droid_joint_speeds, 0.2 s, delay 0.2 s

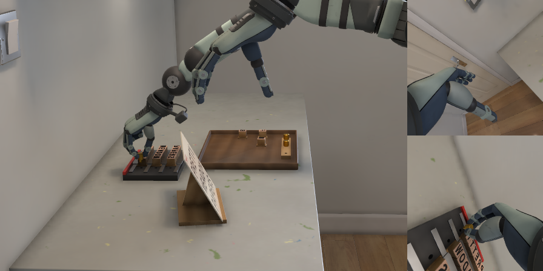R joints 106 21 0 57 0 -11 -31, 673 -407 55, 0 -22 -98, 100 7 -1, 7, tips 13 28 104, 20 48 105, 5 48 106, -8 36 47. L joints 157 33 38 109 51 -13 -21, 521 213 329, 0 0 -100, -100 0 0, 81, tips 13 10 103, 18 -89 104, 3 -89 105, -11 -90 102. Torso joints 725. Base. Camera 642 1163 540, -8 -96 -28, -100 9 -4

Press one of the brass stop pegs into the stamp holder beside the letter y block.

[-0.06, 0.03, 0.00, -0.06, -0.03, 0.00, -0.01, 1.00, 0.000, 0.000, 0.000, 0.000, 0.000, 0.000, 0.000, 0.000, 0.000, 0.000, 0.000, 0.000, 0.00, 0.00, 0.00, 0.00, 0.00, 0.00, 0.00, 0.00, 0.000, 0.000, 0.000, 0.000, 0.000, 0.000, 0.000, 0.000, 0.000, 0.000, 0.000, 0.000, 0.000, 0.000, 0.000, 0.00]
